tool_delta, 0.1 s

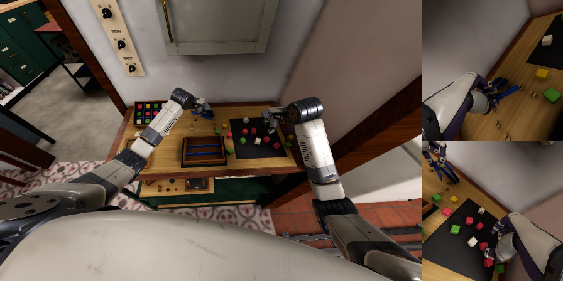R 258 490 424, 0 100 0, -4 0 100, 21, tips 15 21 124, 16 72 125, 6 44 75, -10 40 66, -21 39 59. L -55 557 578, 3 100 7, -40 8 -91, 0, tips 15 -40 124, 24 -53 125, 7 -54 125, -10 -41 57, -22 -41 52. Base. Camera 643, 0 81 58, 100 0 0

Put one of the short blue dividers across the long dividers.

R500500500500500500499t500500500i500500500m500500500r500500500l500500500 L508530492499502520500t501491496i499505498m499504498r499499499l500500500
